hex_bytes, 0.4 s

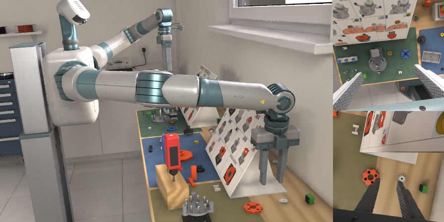R 283 515 982, -3 99 11, 99 1 15, 42. L -15 294 1861, 0 100 0, 13 0 -99, 128. Base. Camera 606, -2 28 96, 100 6 0

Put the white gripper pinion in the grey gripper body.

808952A37800800800ABD8027FC802800800800000800800800
